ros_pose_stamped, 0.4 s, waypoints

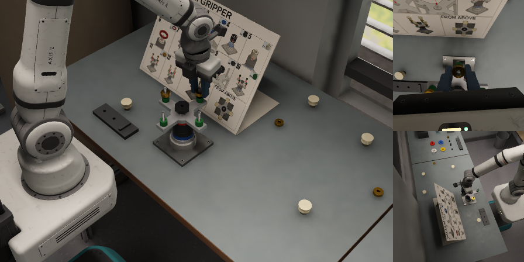R 460 -105 159, 10 2 -99, 10 -99 -1, 24. Base. Camera -301 -833 1068, 50 49 -71, 70 -72 0
pose: {position: {x: 0.4597, y: -0.1052, z: 0.1587}, orientation: {x: -0.997, y: -0.051, z: -0.050, w: 0.005}}
gripper: {position: 0.0244}
base: {forward: 0.0000, left: 0.0000, turn_left: 0.000}

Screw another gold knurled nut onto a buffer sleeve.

pose: {position: {x: 0.4598, y: -0.1052, z: 0.1575}, orientation: {x: -0.997, y: -0.051, z: -0.050, w: 0.005}}
gripper: {position: 0.0364}
base: {forward: 0.0001, left: 0.0000, turn_left: 0.000}
